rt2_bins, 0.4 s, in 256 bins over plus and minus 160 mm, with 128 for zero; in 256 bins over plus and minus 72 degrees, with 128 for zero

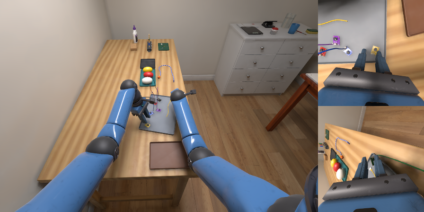R 793 -267 48, 69 -27 -68, -72 -37 -59, 22. L 658 -43 48, -10 -29 -95, -82 56 -8, 30. Camera 110 -15 707, 69 -13 -72, -18 -98 0

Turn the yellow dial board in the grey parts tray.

0 128 128 128 128 128 128 194 121 128 123 137 129 118 174
